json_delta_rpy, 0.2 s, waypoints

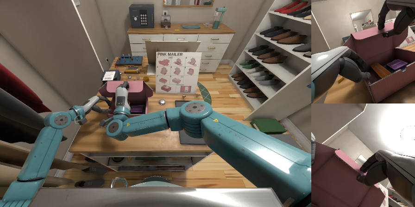R 522 152 183, 87 0 -49, 49 -2 87, 17, tips 15 35 123, 17 66 126, 4 68 125. L 489 262 91, 30 -52 -80, -93 4 -38, 16, tips 15 -31 125, 21 -63 125, 4 -62 125. Base. Head 0 50. Camera 127 -1 552, 64 0 -77, 0 -100 0

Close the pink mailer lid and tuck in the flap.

{"right": {"position": {"x": 6.5, "y": -1.1, "z": -12.8}, "rotation": {"roll": -0.5, "pitch": 0.5, "yaw": 0.0}, "grip": 0.43, "thumb": {"thumb_x": 0.5, "thumb_y": -17.7, "thumb_z": 0.5}, "index": {"index_x": 2.5, "index_y": 9.7, "index_z": -3.1}, "middle": {"middle_x": 0.0, "middle_y": 9.1, "middle_z": -0.6}}, "left": {"position": {"x": -0.8, "y": 2.4, "z": -5.6}, "rotation": {"roll": 0.4, "pitch": 0.3, "yaw": -0.1}, "grip": 0.28, "thumb": {"thumb_x": -8.0, "thumb_y": 10.7, "thumb_z": 1.4}, "index": {"index_x": 0.0, "index_y": -0.1, "index_z": 0.0}, "middle": {"middle_x": 0.0, "middle_y": 0.1, "middle_z": -0.8}}, "base": {"forward": -0.1, "left": 0.0, "turn_left": 0.0}, "head": {"pan": -0.1, "tilt": 0.0}}
